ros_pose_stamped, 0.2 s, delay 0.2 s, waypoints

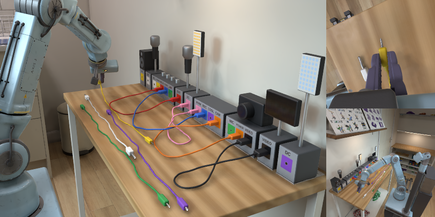R 432 365 865, 10 49 -87, 98 -20 0, 11. Base. Camera 90 -912 1211, 42 84 -34, 90 -44 -1
pose: {position: {x: 0.4320, y: 0.3647, z: 0.8647}, orientation: {x: -0.747, y: -0.613, z: -0.201, w: 0.164}}
gripper: {position: 0.0105}
base: {forward: 0.0000, left: 0.0000, turn_left: 0.000}

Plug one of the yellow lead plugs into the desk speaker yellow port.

pose: {position: {x: 0.4798, y: 0.3824, z: 0.8695}, orientation: {x: -0.859, y: -0.442, z: -0.230, w: 0.119}}
gripper: {position: 0.0006}
base: {forward: 0.0000, left: 0.0004, turn_left: 0.000}
